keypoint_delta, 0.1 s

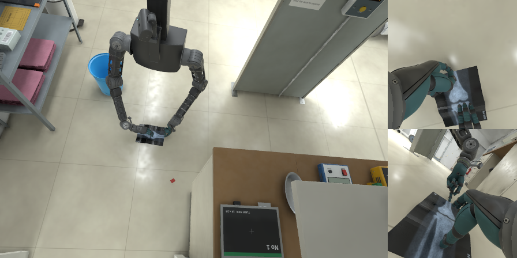R -132 1875 797, 37 93 -4, 92 -38 -11, 94, tips 14 -8 124, 21 100 126, 4 102 126, -13 103 121. L -9 1847 791, -84 50 -22, -48 -87 -14, 0, tips 33 -78 94, 29 -110 121, 6 -40 64, -10 -37 59. Base. Camera 1910, 13 90 42, 99 -15 0

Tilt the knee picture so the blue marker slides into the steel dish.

R498500500497502501505499500t501500500i500503499m500500500r500500500 L486502502500498500500498500t499500500i500500501m500500500r500500500 B500500500
